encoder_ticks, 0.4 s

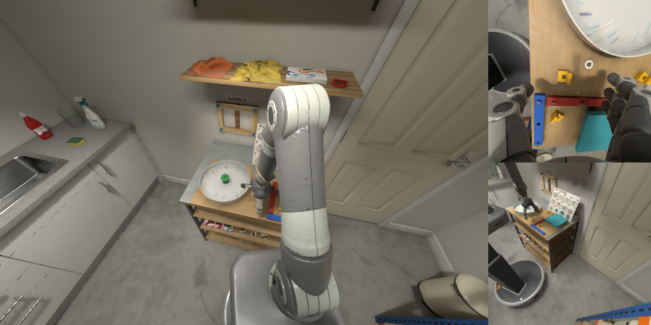R joints -5 32 -1 132 -21 7 34, 488 18 941, 16 -3 -99, 96 -21 17, 134, tips 0 -81 176, 30 77 178, 0 77 178, -30 79 179. Torso joints 892. Base. Camera 19 149 1760, 67 -6 -74, -9 -100 0
1991,2418,2038,3552,1804,2133,2436,134,0,-81,176,30,77,178,0,77,178,-30,79,179,892,0,0,2048

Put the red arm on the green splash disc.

2098,2428,2121,3545,1672,2153,2399,106,0,-69,176,30,57,178,0,57,178,-30,60,178,892,0,0,2048
